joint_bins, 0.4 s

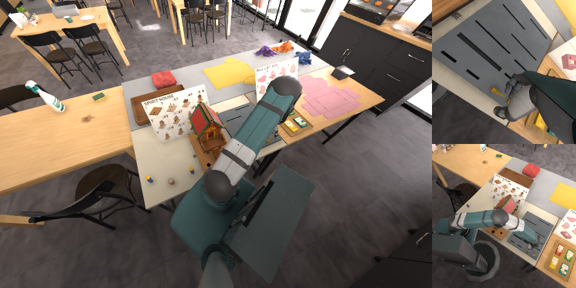R joints 90 56 85 34 -60, 35 -549 82, -52 22 -82, 69 -46 -56, 25, tips 15 31 124, 23 71 99, 5 73 106. Torso joints 726. Base. Head -51 58. Camera -16 119 864, 34 -41 -85, -77 -63 0

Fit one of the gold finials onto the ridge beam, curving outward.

128 140 124 117 128 68 128 128 128 128 128 128 128 128 128 128 128 128 128 128 128
